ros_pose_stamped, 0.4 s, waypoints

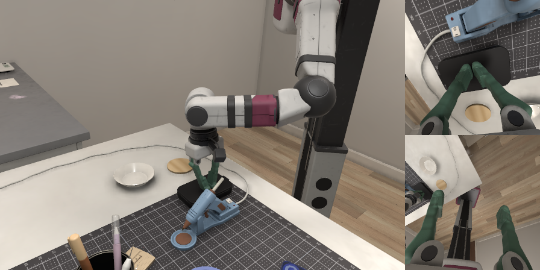R 525 48 454, 0 0 -100, 0 -100 0, 100. L 276 388 41, -12 7 -99, 71 70 -3, 2. Camera 235 1036 507, 8 -89 -45, -99 -10 3
right_pose: {position: {x: 0.5249, y: 0.0483, z: 0.4544}, orientation: {x: -1.000, y: 0.000, z: 0.000, w: 0.000}}
right_gripper: {position: 0.1000}
left_pose: {position: {x: 0.2755, y: 0.3884, z: 0.0412}, orientation: {x: -0.388, y: -0.919, z: -0.010, w: 0.067}}
left_gripper: {position: 0.0019}

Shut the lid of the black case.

right_pose: {position: {x: 0.5258, y: 0.0495, z: 0.4536}, orientation: {x: -1.000, y: 0.000, z: 0.001, w: 0.000}}
left_pose: {position: {x: 0.2755, y: 0.3890, z: 0.0464}, orientation: {x: -0.387, y: -0.919, z: -0.009, w: 0.069}}
left_gripper: {position: 0.0008}
